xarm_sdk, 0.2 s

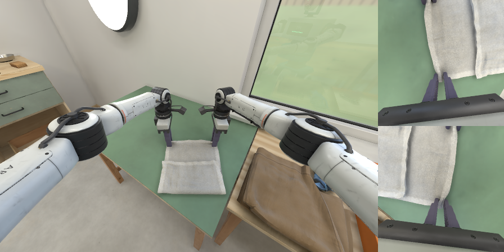R 616 -126 15, -4 5 -100, 100 0 -4, 17. L 616 99 15, -4 -5 -100, -100 0 4, 17. Base. Head 0 41. Camera 153 0 531, 75 0 -66, 0 -100 0
right.set_servo_cartesian([616.0, -126.3, 15.0, -177.7, -2.8, 90.2])
right.set_gripper_position(116)
left.set_servo_cartesian([616.3, 98.9, 14.8, 177.7, -2.7, -90.1])
left.set_gripper_position(114)
base.move(0.0, 0.0, 0.0)
head.move(0.1, 41.2)

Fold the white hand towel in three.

right.set_servo_cartesian([614.1, -126.3, 12.0, -177.2, -2.8, 90.1])
right.set_gripper_position(89)
left.set_servo_cartesian([614.3, 98.9, 9.8, 177.6, -2.8, -90.1])
left.set_gripper_position(87)
